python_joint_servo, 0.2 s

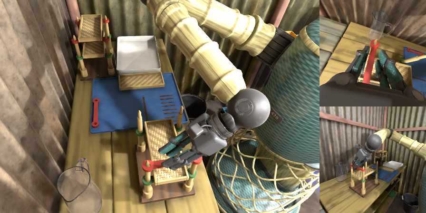R joints 116 23 81 126 70 95 113, 636 50 248, 68 -14 -72, -20 -98 0, 27. Torso joints 431. Camera 792 303 766, -28 -61 -74, -93 38 4
arm.servo_j([2.020, 0.393, 1.411, 2.190, 1.217, 1.655, 1.976])
arm.gripper.move(0.027)
torso.move(0.431)

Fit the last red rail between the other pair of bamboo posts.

arm.servo_j([2.038, 0.416, 1.438, 2.194, 1.248, 1.671, 1.955])
torso.move(0.433)
